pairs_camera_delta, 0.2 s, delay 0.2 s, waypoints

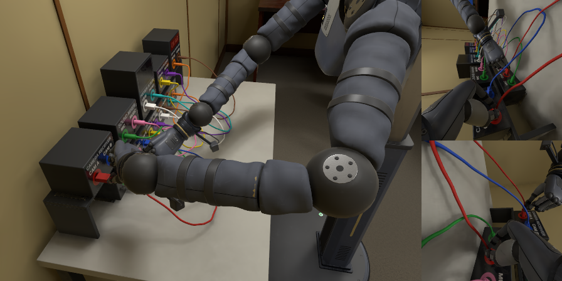R -188 77 914, -72 48 50, -27 47 -84, 0, tips 15 39 125, 16 55 126, 6 45 63, -10 43 56, -22 42 51. L -228 83 713, -73 43 54, -18 63 -75, 0, tips 17 -37 125, 16 -54 126, 7 -44 67, -10 -41 59, -21 -40 54. Base. Camera 673, 0 -79 -61

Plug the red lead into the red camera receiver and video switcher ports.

R: position x=-2 y=-1 z=+2 rotation rx=+0.6 ry=+0.8 rz=+0.8 grip=+1 thumb thumb_x=+2 thumb_y=+14 thumb_z=-5 index index_x=+2 index_y=-13 index_z=-5 middle middle_x=+0 middle_y=+0 middle_z=+0 ring ring_x=+0 ring_y=+0 ring_z=+0 little little_x=+1 little_y=-1 little_z=+1 | L: position x=+20 y=-2 z=-14 rotation rx=+0.9 ry=-0.6 rz=+0.1 grip=+10 thumb thumb_x=-2 thumb_y=+6 thumb_z=+0 index index_x=-2 index_y=-10 index_z=-1 middle middle_x=+0 middle_y=+0 middle_z=+6 ring ring_x=+0 ring_y=+1 ring_z=+6 little little_x=+1 little_y=+1 little_z=+5 | base forward=+0 left=+0 turn_left=+0.0
